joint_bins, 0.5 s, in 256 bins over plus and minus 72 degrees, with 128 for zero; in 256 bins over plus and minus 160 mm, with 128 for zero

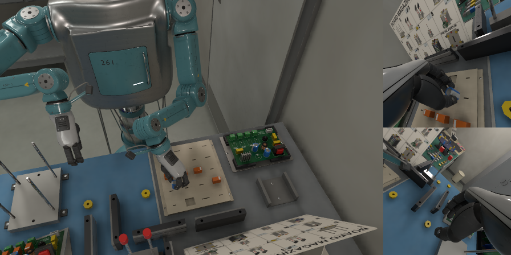R joints 82 47 -77 130 49 -91 78, 445 -158 198, 0 0 -100, 100 0 0, 34, tips 15 23 124, 21 71 125, 4 71 125. L joints 39 3 -41 90 -13 -106 73, 523 110 52, 0 0 -100, -76 -65 0, 14, tips 14 -33 125, 25 -62 126, 6 -63 125. Torso joints 362. Base. Camera 1000 47 892, -63 16 -76, 23 97 1

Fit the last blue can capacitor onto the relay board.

128 128 128 128 128 128 128 89 128 128 128 128 128 128 128 128 128 116 169 144 165 168 148 86 0 128 125 127 127 129 128 128 129 128 129 128 128 128
